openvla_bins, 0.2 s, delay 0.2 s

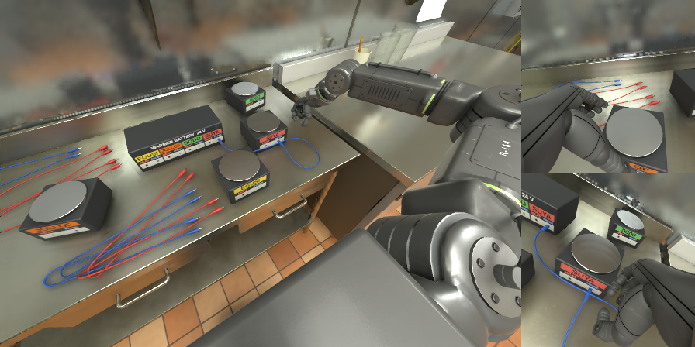R 126 -169 639, -17 75 64, -40 -64 65, 9, tips 14 24 91, 15 55 92, 6 36 62, -8 34 56, -18 33 50. L -568 73 379, 33 19 92, 77 52 -38, 81, tips 13 10 103, 18 -89 104, 3 -90 105, -11 -90 102, -24 -88 86. Base. Head -30 51. Camera 554, 0 -62 -78

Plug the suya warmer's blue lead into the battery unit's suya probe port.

147 130 131 136 97 90 30 128 128 128 128 128 128 128 128 128 128 128 128 128 128 128 128 128 128 128 128 128 255 128 128 128 128 128 128 128 128 128 128 128 128 128 128 128 128 128 128 128 128
